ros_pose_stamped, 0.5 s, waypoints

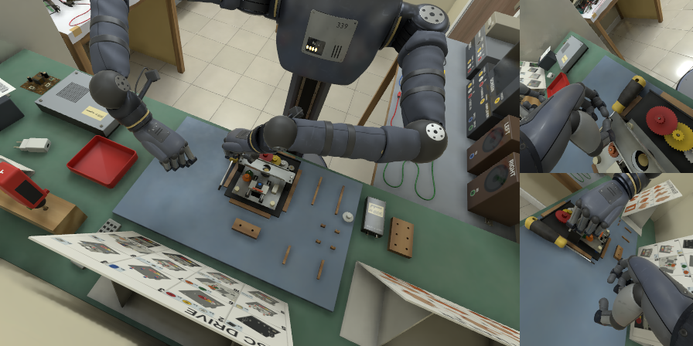R 520 -284 109, 0 0 -100, 15 99 0, 17, tips 17 25 107, 17 70 108, 6 43 74, -10 40 66, -21 39 60. L 427 -137 74, 1 0 -100, 37 93 0, 0, tips 17 -35 106, 19 -54 108, 7 -44 65, -10 -42 58, -21 -41 53. Camera 869 -32 708, -54 -6 -84, -26 96 10
right_pose: {position: {x: 0.5202, y: -0.2839, z: 0.1092}, orientation: {x: 0.076, y: 0.997, z: 0.001, w: 0.002}}
right_gripper: {position: 0.0168}
right_thumb: {thumb_x: 0.0173, thumb_y: 0.0247, thumb_z: 0.1065}
right_index: {index_x: 0.0172, index_y: 0.0697, index_z: 0.1075}
right_middle: {middle_x: 0.0061, middle_y: 0.0433, middle_z: 0.0740}
right_ring: {ring_x: -0.0096, ring_y: 0.0403, ring_z: 0.0657}
right_little: {little_x: -0.0214, little_y: 0.0390, little_z: 0.0597}
left_pose: {position: {x: 0.4272, y: -0.1374, z: 0.0741}, orientation: {x: 0.190, y: 0.982, z: 0.002, w: 0.003}}
left_gripper: {position: 0.0000}
left_thumb: {thumb_x: 0.0175, thumb_y: -0.0352, thumb_z: 0.1063}
left_index: {index_x: 0.0193, index_y: -0.0542, index_z: 0.1077}
left_middle: {middle_x: 0.0068, middle_y: -0.0441, middle_z: 0.0653}
left_ring: {ring_x: -0.0098, ring_y: -0.0424, ring_z: 0.0580}
left_little: {little_x: -0.0212, little_y: -0.0405, little_z: 0.0532}

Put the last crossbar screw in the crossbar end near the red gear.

right_pose: {position: {x: 0.5204, y: -0.2837, z: 0.1091}, orientation: {x: 0.076, y: 0.997, z: 0.001, w: 0.002}}
right_gripper: {position: 0.0170}
right_thumb: {thumb_x: 0.0172, thumb_y: 0.0248, thumb_z: 0.1065}
right_middle: {middle_x: 0.0061, middle_y: 0.0431, middle_z: 0.0740}
right_ring: {ring_x: -0.0096, ring_y: 0.0403, ring_z: 0.0658}
right_little: {little_x: -0.0216, little_y: 0.0396, little_z: 0.0590}
left_pose: {position: {x: 0.4267, y: -0.1376, z: 0.0709}, orientation: {x: 0.188, y: 0.982, z: 0.001, w: 0.002}}
left_gripper: {position: 0.0005}
left_thumb: {thumb_x: 0.0180, thumb_y: -0.0389, thumb_z: 0.1045}
left_index: {index_x: 0.0192, index_y: -0.0508, index_z: 0.1059}
left_middle: {middle_x: 0.0068, middle_y: -0.0446, middle_z: 0.0648}
left_ring: {ring_x: -0.0099, ring_y: -0.0422, ring_z: 0.0570}
left_little: {little_x: -0.0204, little_y: -0.0406, little_z: 0.0525}
